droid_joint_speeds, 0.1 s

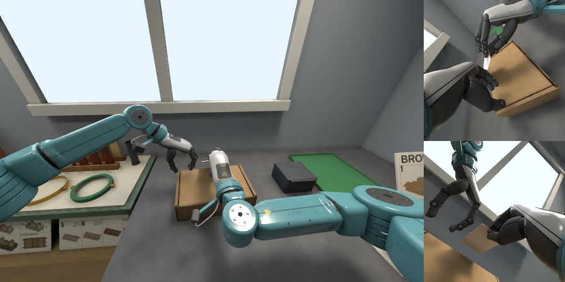R joints 90 23 -94 118 -24 -87 93, 602 -2 971, 85 15 -50, 50 7 86, 0, tips 15 43 123, 21 53 125, 4 54 125. L joints 102 33 -75 78 101 -69 -27, 613 103 932, 0 -1 -100, -34 94 -1, 36, tips 15 -22 125, 21 -72 125, 4 -73 126. Torso joints 178. Base. Head 0 29. Camera 218 0 1257, 88 0 -48, 0 -100 0

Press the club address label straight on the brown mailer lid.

[-0.20, 0.01, -0.21, 0.21, -0.30, -0.32, 0.06, 1.00, 0.000, 0.000, 0.000, 0.000, 0.000, 0.000, 0.000, 0.000, 0.000, 0.03, -0.39, -0.07, -0.24, -0.14, 0.06, 0.14, 0.62, 0.000, 0.000, 0.000, 0.000, 0.000, 0.000, 0.000, 0.000, 0.000, 0.003, 0.000, 0.000, 0.00, 0.00, 0.00]
